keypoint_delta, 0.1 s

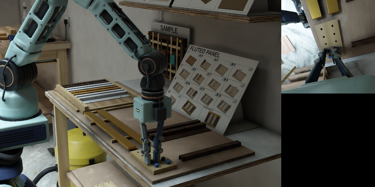R 34 510 1044, 0 100 0, 88 0 48, 20. Base. Camera 1418, 0 29 96, 100 0 0

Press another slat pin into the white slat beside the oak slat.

R500500500518499509482499490
